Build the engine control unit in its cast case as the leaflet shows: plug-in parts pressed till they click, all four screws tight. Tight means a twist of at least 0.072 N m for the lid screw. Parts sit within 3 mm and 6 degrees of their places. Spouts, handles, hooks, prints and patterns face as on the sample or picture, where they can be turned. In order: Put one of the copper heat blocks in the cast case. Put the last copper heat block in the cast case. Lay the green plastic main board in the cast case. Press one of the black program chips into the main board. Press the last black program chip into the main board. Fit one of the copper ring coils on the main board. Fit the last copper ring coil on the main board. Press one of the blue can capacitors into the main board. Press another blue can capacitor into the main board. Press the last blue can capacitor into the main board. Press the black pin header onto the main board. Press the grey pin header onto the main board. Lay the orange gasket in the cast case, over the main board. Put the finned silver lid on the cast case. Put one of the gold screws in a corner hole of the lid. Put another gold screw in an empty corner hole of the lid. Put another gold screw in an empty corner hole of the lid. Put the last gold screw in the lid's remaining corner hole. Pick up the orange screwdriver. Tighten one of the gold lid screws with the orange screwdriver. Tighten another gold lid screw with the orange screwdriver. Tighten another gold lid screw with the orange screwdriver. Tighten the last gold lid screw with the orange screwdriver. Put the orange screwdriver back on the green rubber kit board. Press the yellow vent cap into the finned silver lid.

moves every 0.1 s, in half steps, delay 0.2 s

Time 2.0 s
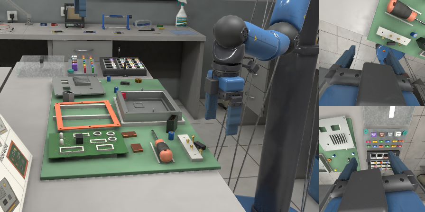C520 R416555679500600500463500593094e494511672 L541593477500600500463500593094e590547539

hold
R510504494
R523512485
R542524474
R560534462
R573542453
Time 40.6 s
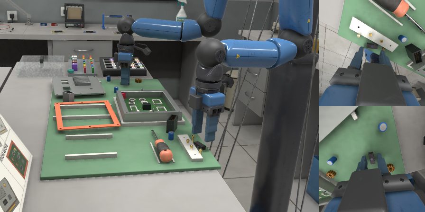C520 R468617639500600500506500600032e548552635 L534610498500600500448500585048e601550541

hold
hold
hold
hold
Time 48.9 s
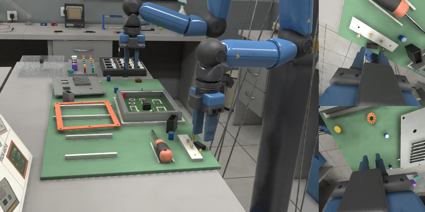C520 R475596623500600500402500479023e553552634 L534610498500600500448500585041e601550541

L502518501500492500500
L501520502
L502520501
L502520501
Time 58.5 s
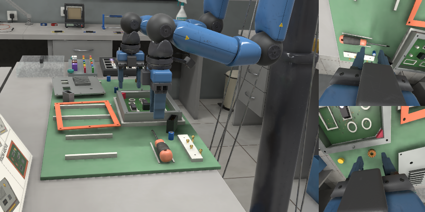C520 R476610599500600500402500479045e549552630 L501597501500600500479500598041e576552527

R500532500
R500520500
hold
hold
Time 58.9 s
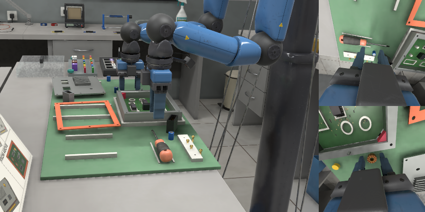C520 R476617599500600500402500479045e549552630 L501597501500600500479500598041e576552527

R502498501500500500460
R502500501500500500460
R500500500500500500460
hold
hold
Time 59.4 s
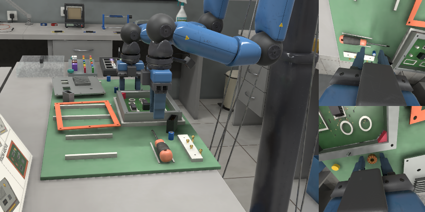C520 R476617599500600500402500479045e549552630 L501597501500600500479500598041e576552527

R500498500500500500470
hold
hold
hold
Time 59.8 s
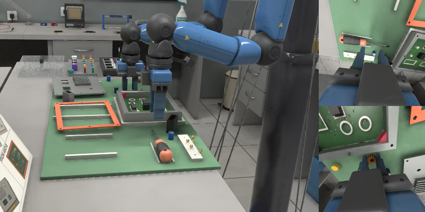C520 R476617599500600500402500479025e549552630 L501597501500600500479500598041e576552527

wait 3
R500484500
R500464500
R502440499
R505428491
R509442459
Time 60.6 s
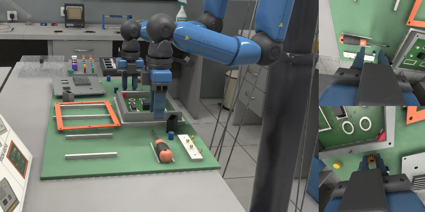C520 R476609599500600500402500479025e549552630 L501597501500600500479500598041e576552527

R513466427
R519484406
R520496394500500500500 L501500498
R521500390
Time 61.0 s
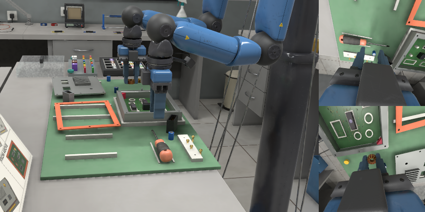C520 R478601588500600500402500479025e546551626 L501596501500600500479500598041e576552527

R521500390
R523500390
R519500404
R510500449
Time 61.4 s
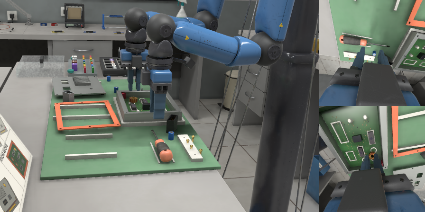C520 R483601563500600501402500479000e540548616 L501597501500600500479500598041e576552527

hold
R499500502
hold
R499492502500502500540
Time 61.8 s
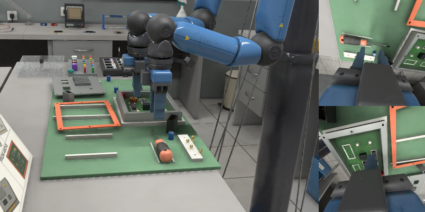C520 R485601554500600501402500479000e539547612 L501597501500600500479500598041e576552527

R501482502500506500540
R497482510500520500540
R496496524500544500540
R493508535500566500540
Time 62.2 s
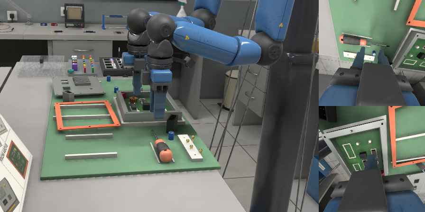C520 R485598555500600500401500486012e539547613 L501597501500600500479500598041e576552527

R491514541500578500530
R492516545500582500500
R493516544500584500500
R493516542500582500500
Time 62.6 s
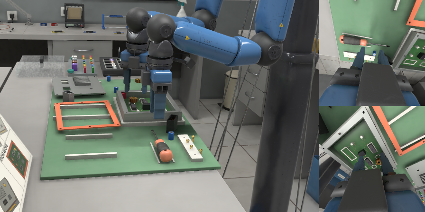C520 R483600562500600500406500533056e541549617 L501597501500600500479500598041e576552527

R492514537499574502500
R494512531500560500500
R496508524500544500500
R498506514500526500500
